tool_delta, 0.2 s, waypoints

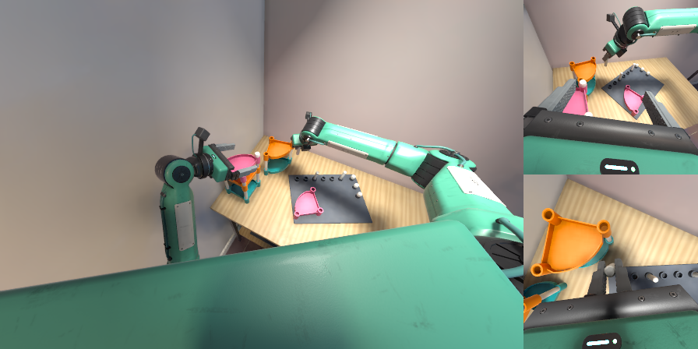R 181 625 585, -4 90 44, 99 -1 12, 14. L -65 436 362, 70 44 57, 63 0 -78, 110. Base. Camera 1651, 0 83 56, 100 0 0

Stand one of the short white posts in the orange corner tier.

R566437498500500500486 L500500499500500500500 B500499501
